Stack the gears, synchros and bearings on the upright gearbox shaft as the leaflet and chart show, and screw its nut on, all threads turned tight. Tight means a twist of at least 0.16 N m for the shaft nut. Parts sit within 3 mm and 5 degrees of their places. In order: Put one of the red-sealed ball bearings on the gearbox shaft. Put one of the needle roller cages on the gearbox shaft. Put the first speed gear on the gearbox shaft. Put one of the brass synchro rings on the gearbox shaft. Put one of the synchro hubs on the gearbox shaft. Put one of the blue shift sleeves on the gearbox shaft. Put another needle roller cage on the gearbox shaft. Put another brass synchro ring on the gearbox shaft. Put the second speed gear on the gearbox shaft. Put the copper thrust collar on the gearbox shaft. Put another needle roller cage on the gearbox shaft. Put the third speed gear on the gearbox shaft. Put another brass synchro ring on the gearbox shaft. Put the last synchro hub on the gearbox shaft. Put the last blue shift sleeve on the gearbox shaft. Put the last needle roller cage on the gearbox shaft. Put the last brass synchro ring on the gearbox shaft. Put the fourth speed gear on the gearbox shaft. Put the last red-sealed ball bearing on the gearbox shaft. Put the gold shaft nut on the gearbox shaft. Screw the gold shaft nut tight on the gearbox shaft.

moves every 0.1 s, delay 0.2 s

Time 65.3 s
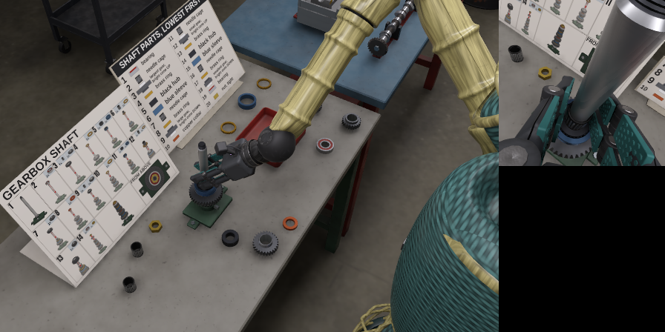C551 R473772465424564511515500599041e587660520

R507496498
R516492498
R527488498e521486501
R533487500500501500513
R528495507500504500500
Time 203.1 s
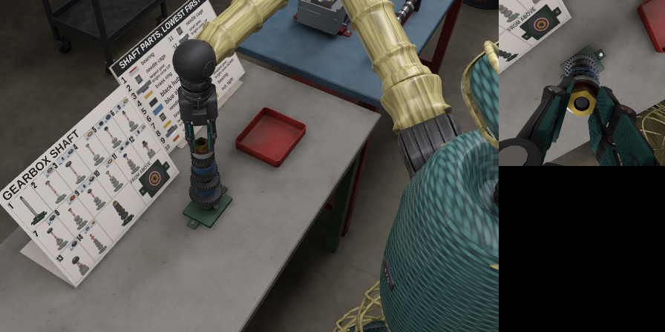C551 R473739465500600500600500506030e553673555

hold
hold
R500500500500500500513
hold
hold
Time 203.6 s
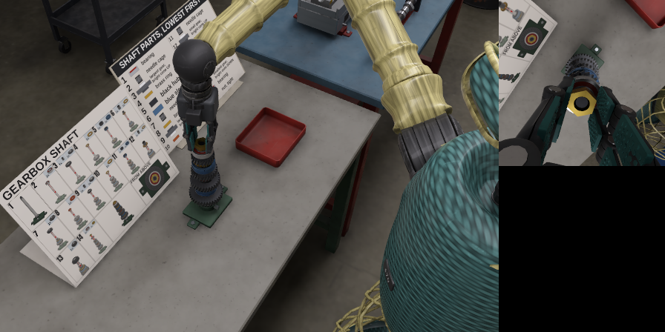C551 R473739465500600500599500484030e554672554

hold
R501499499500498500500
R501499499500489500500e498504501
R500499499500478500500
R500500499500466500500
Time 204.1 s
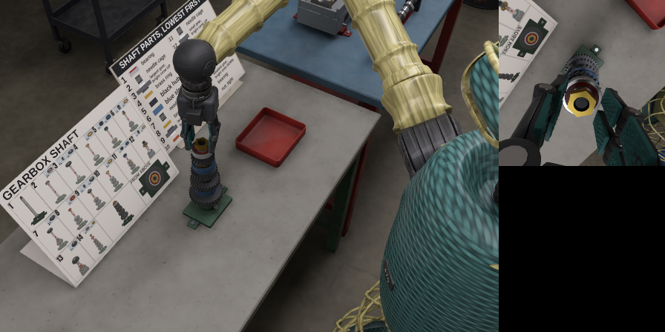C551 R473739465500600500599500487043e554672555

R500500499501455500500
R500500499501451500500
R500499499500451500500e498510503
R500500500500451500500
R500500500500450501500
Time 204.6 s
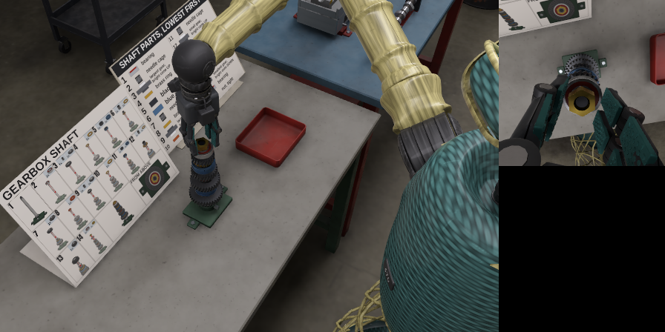C551 R473739465500600500580500559043e552674555

R501500499500451500500
R501499499500451500500
R500499499500450500500
R500500500500450500500
R500500499500451500500
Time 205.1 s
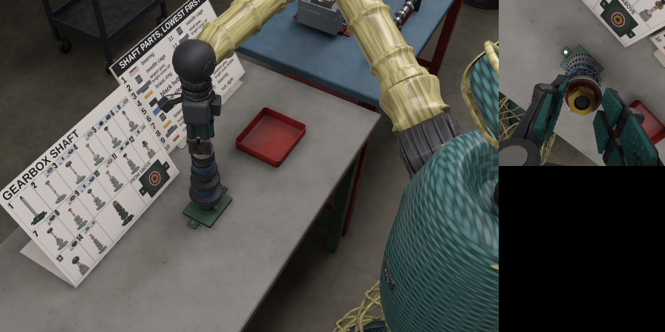C551 R473739465500600500498500600043e551679556

R500499499500451500500e497509502
R501499499500451501500
R500500500500450501500
R500500500500450500500
R500500499500451500500
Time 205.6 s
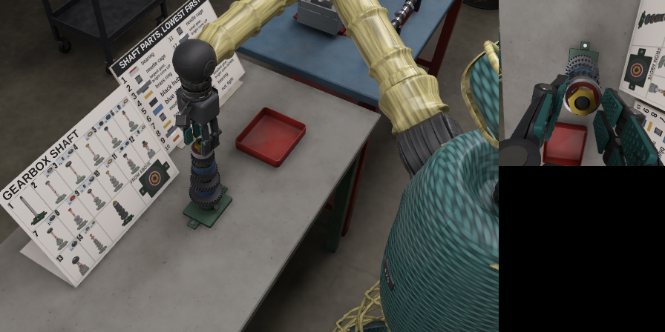C551 R473739465500600500417500556043e551683557

R500500499500451500500
R501500499501450500500
R500500499500451500500
R500499499500451500500
R500499500500451501500
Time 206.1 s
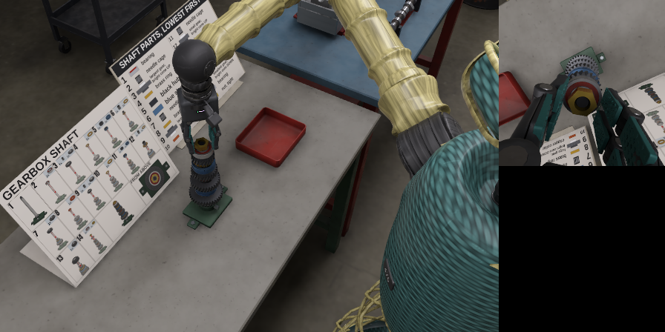C551 R473739465500600500404500473043e550685558

R501500500500450501500
R501500499500451500500
R500500499500451500500e497506500
R500500499500451500500
R500500500500457500500
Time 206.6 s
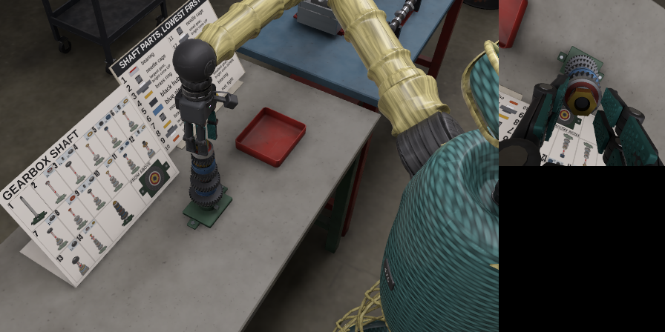C551 R473739465500600500475500403043e550687558

R500499500501467501500
R500499499501481501500
R501499499500492500500
hold
R500500499500501500472
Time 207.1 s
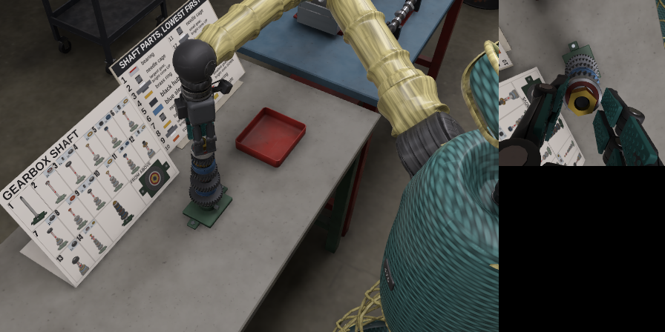C551 R473739465500600500535500406043e549688558

R500500499
R500500499500500500500
hold
hold
R500500499500508500500
R500500499500520500500
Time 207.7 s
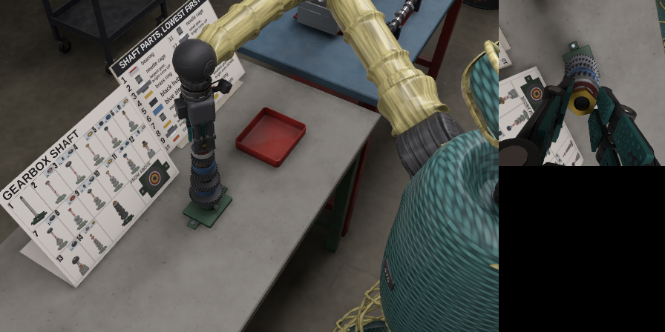C551 R473739465500600500536500407030e549688558

R500500499500533500500
R500500499500543500500
R500500499500548500500
R500500500500550499500e501500501
R500500500499550499500
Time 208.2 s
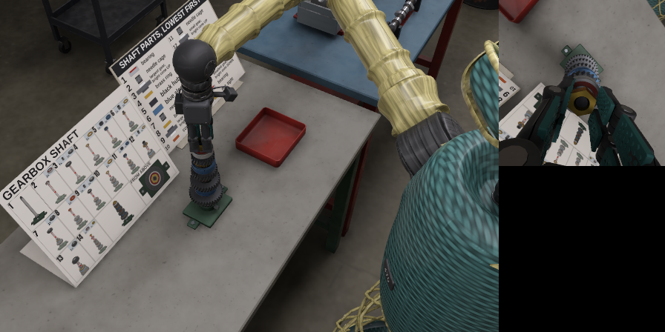C551 R473739465500600500489500401030e549687558

R500500500500550500500
R500500499500549500500
R500500499500549500500
R500500500500550500500
R500500500500549500500
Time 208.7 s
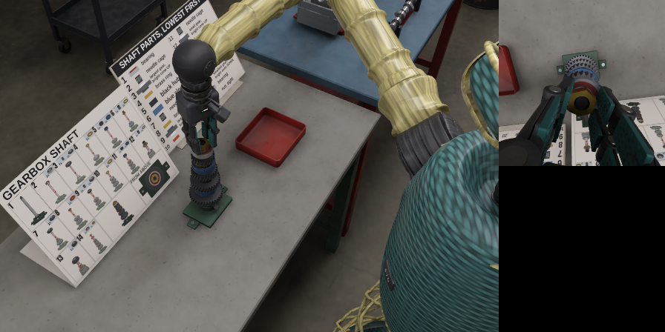C551 R473739465500600500413500451030e550686558

R501500500500550500500
R501500500500550500500
R501500500500550499500e500499500
R501500500499550499500
R501500499499549500500
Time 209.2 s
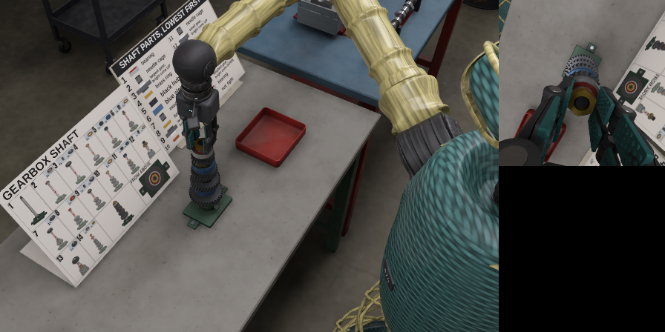C551 R473739465500600500410500543030e550682557

R501500499500549499500
R501500499500550499500
R501500499500550500500
R501500500500549500500
R501500500499549499500
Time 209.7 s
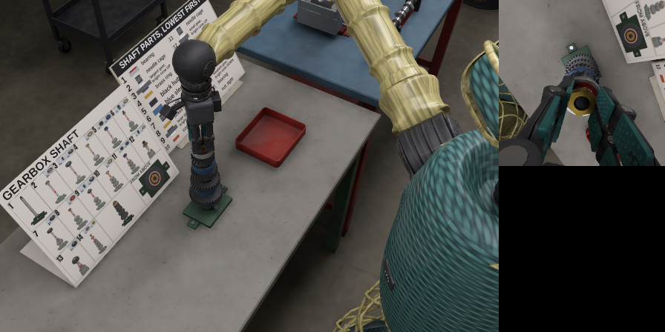C551 R473739465500600500483500599030e551680557

R501500499499550499500e501496499
R501500499500550500500
R501500499500549500500
R501500499500550500500
R501500499500550500500e501495498
